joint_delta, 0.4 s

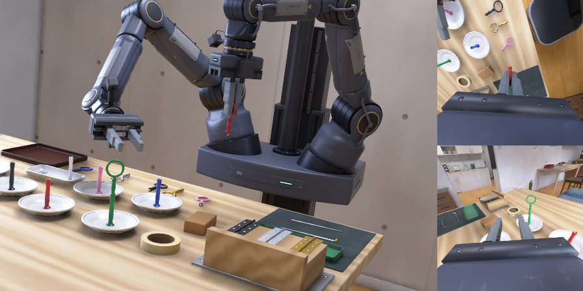R joints 23 45 8 89 83 49 40, 647 -180 934, 64 74 -20, 76 -65 0, 34. L joints -42 45 -21 63 -4 83 82, 517 -9 1026, 1 0 -100, -82 58 -1, 4. Torso joints 454. Camera 1753 424 1223, -92 -34 -21, -36 92 12

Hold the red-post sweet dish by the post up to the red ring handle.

R471544443352477394639500 L450519394498574504943496
